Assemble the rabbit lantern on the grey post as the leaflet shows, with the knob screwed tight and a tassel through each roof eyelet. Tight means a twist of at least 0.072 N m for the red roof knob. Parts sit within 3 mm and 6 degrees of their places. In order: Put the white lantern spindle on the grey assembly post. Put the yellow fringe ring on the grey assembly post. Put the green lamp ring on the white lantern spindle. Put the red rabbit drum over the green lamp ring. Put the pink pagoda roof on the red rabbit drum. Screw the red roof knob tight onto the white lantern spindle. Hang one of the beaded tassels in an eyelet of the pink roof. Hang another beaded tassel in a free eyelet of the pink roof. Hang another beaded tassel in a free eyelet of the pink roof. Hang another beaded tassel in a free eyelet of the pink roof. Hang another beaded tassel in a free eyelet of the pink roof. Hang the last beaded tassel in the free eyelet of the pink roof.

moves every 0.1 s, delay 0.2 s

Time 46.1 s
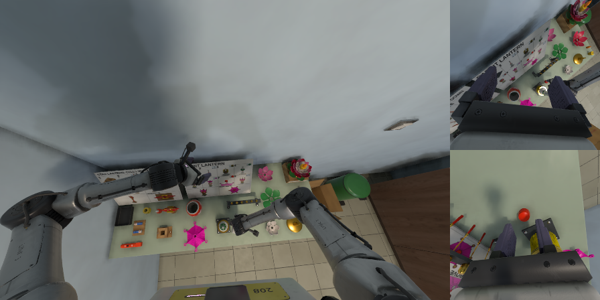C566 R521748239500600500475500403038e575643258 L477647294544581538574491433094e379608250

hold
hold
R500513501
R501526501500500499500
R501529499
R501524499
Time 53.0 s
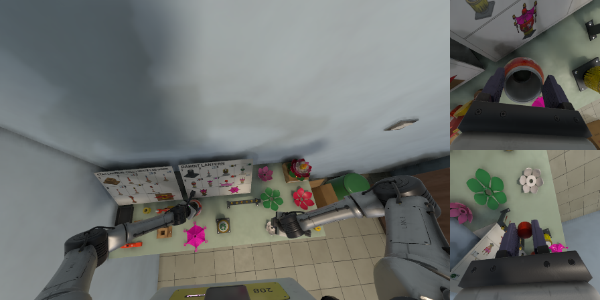C566 R567705241500600500484500401025e628607261 L456737264521593530581500442069e392638224

L509457497
L514454493
L517454490
L519454490
L518454491
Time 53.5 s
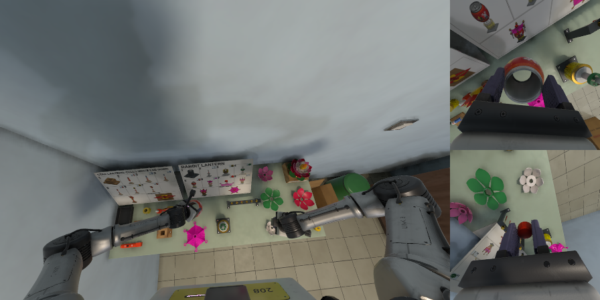C566 R567705241500600500484500401025e628607261 L461715261521593530581500442069e384632223

L519454491
L520454490
L521455489
L523457488
L529462485
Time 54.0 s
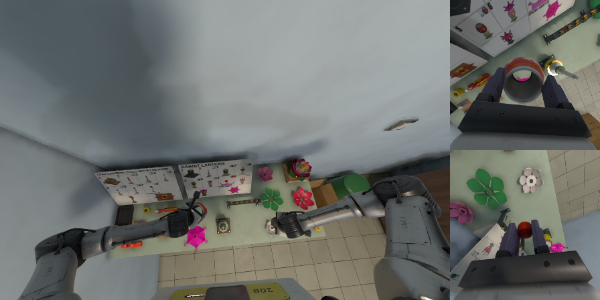C566 R567705241500600500484500401025e628607261 L471690255521593530581500442069e383630225

L534471482e527521503
L538490479
L539509479
L539518479
L535517480
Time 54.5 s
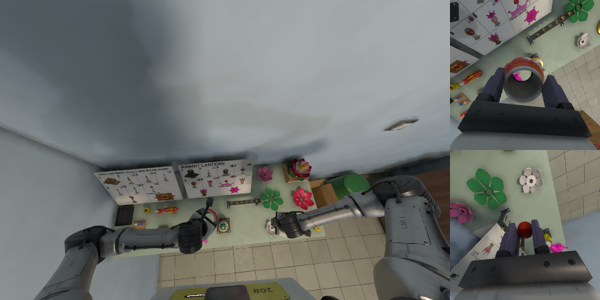C566 R567705241500600500484500401025e628607261 L489680246521593530581500442069e398641226

L528507484
L520498489
L511496495
L503499498
hold
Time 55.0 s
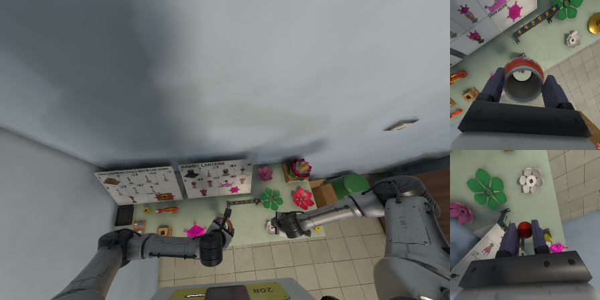C566 R567705241500600500484500401025e628607261 L502683239521593530581500442069e411648224

hold
L500505500
L500510500499500501500
L500513499
L500515500
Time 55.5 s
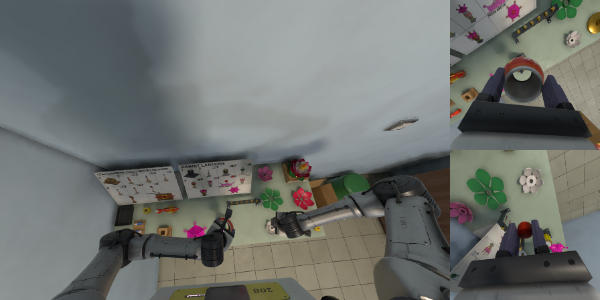C566 R567705241500600500484500401025e628607261 L502686238521593529581500442069e411648224

L500522500499500500500
L500529500
L500535500
L500538500
L500537500
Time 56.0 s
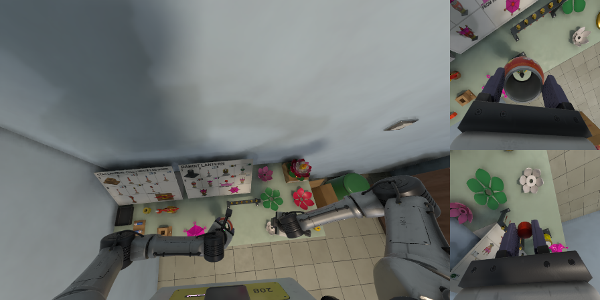C566 R567705241500600500484500401025e628607261 L502699238520594528581500442069e412649222

L500534500e505504492
L499527500
L499520499
L500514501
L500512500
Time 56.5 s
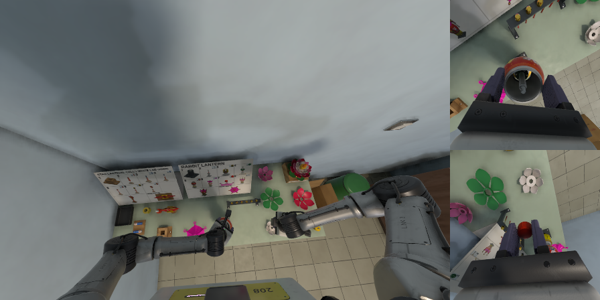C566 R567705241500600500484500401025e628607261 L502715238520594528581500442069e414651219

L500511500
L500510500
L500506500
L500503500500500500517
hold
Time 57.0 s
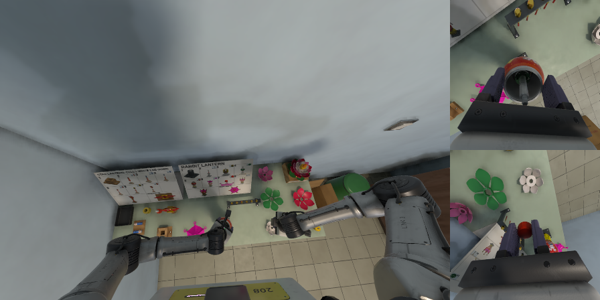C566 R567705241500600500484500401025e628607261 L502721239520594528581500442069e416651219

hold
hold
hold
hold
hold
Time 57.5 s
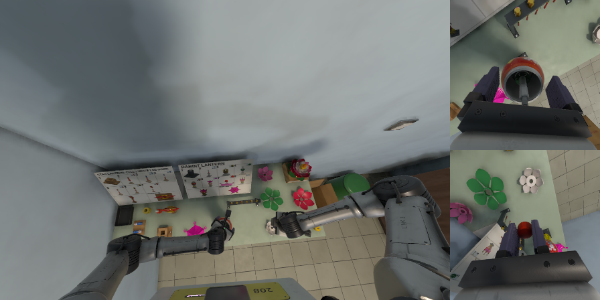C566 R567705241500600500484500401025e628607261 L502721239520594528581500442086e416651219

hold
L497490496
L492481492500500500460
L478485489500499500460
L465494488501498500460
L456501487501497500460
L455506487501497499464
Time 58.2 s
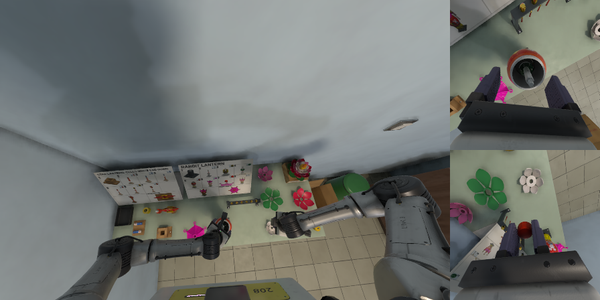C566 R567705241500600500484500401025e628607261 L494716234520594529582500443074e406648216

L459517489501497499500
L464528490501497500500
L469536492
L472538492500498500500
L473537493500498500500
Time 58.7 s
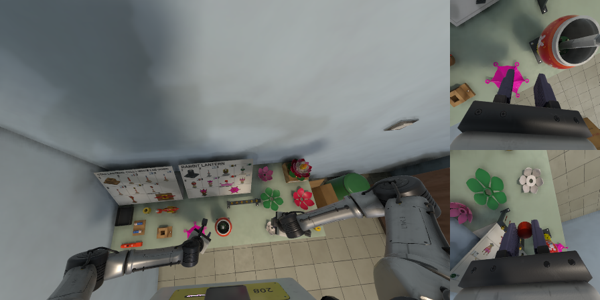C566 R567705241500600500484500401025e628607261 L473726229519593531585500447038e394642209

L475533493500498499500
L479524495
L484516496501499500500
L491508498
hold
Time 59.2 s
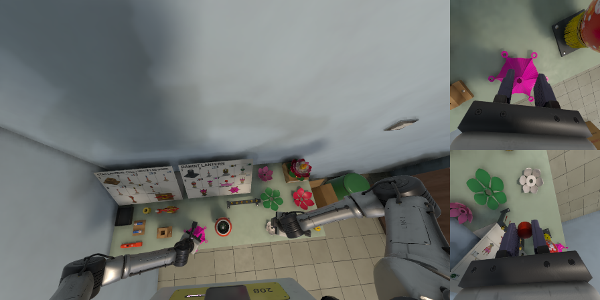C566 R567705241500600500484500401025e628607261 L461742226519593533587500450038e394642204

hold
L500500500
L500502499
L500511500
L501521500499500500500
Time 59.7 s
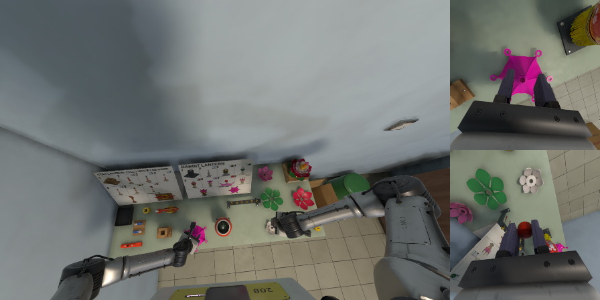C566 R567705241500600500484500401025e628607261 L460743225519593533587500450038e394642204

L501524499
L500520499
L499511499
L500504500
hold
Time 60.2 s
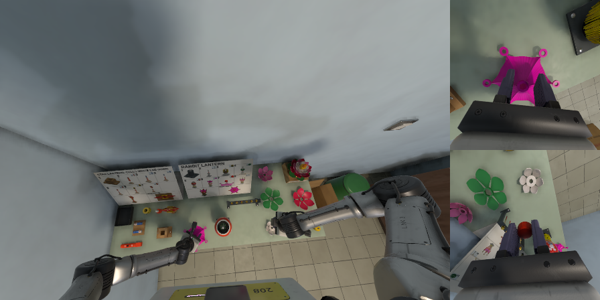C566 R567705241500600500484500401025e628607261 L460752225519593532587500450038e400646203

hold
L500500500500500500475
hold
hold
hold
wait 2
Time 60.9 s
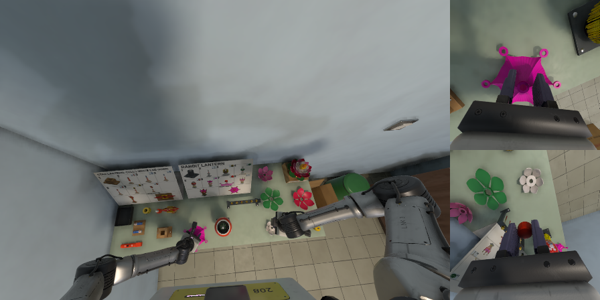C566 R567705241500600500484500401025e628607261 L460753225519593532587500450024e400646203

hold
hold
L500488500
L502474500
L506461502500502501500
L513455504500504500500
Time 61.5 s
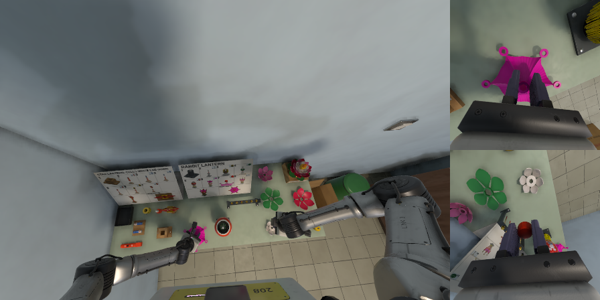C566 R567705241500600500484500401025e628607261 L460749225519593532587500450022e397644204

L518452506499506500500
L519451506499508500500
L520450507500508500500
L519450507500508500500
L520450506500507500500
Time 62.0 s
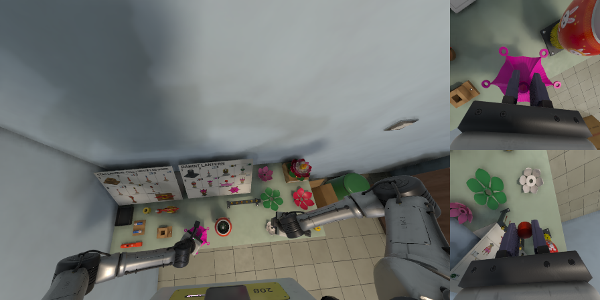C566 R567705241500600500484500401025e628607261 L468724227521593529581500442022e388638210

L521450506500507500500
L524452507500509500500
L527456508500510500500
L535470511500513500500
L544487513500516500500
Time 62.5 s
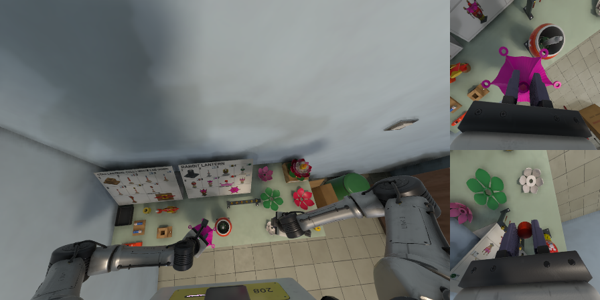C566 R567705241500600500484500401025e628607261 L479698231525593526572500430022e389636219

L546503514500518500500
L543512512500518499500e535512526
L530514508500512499500
L518511505500505499500
L508506503
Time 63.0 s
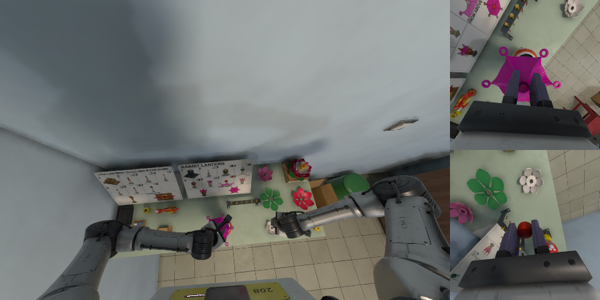C566 R567705241500600500484500401025e628607261 L501696237532593518549500413022e406643233

hold
hold
hold
L500501500
L500503499501501500500
L500505499
